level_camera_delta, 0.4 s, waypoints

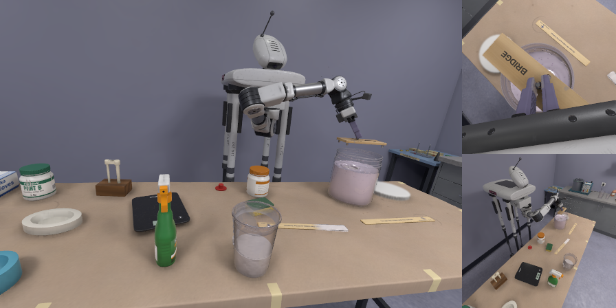R 537 135 870, 48 84 -24, -43 -1 -90, 10. Base. Camera 421, 2 28 96, 100 -6 0

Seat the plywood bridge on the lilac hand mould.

R499509501499502498490
